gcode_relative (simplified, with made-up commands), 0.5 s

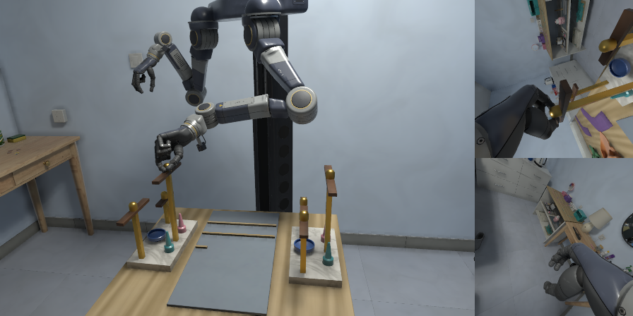R 331 -329 393, 0 0 -100, 100 0 0, 30, tips 15 24 125, 24 70 126, 7 69 125, -10 40 66, -21 39 59. L 506 315 259, 47 77 -44, -86 52 0, 0, tips 14 -40 121, 19 -53 122, 6 -45 63, -10 -43 56, -22 -42 50. Base. Camera 802 1185 605, -49 -80 -34, -84 54 -5

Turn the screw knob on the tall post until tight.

T1 G91 G1 X-0.2 Y-0.3 Z0.0 A0.0 B0.0 C0.0 S30.4
T2 G91 G1 X0.0 Y0.0 Z0.0 A0.0 B0.0 C0.0 S14.5
T2 M100 (thumb) -0.2 14.7 3.8
T2 M100 (index) -3.7 -17.4 4.2
T2 M100 (middle) 0.0 1.8 8.1
T2 M100 (ring) 0.2 2.0 6.1
T2 M100 (little) -0.4 1.0 4.2
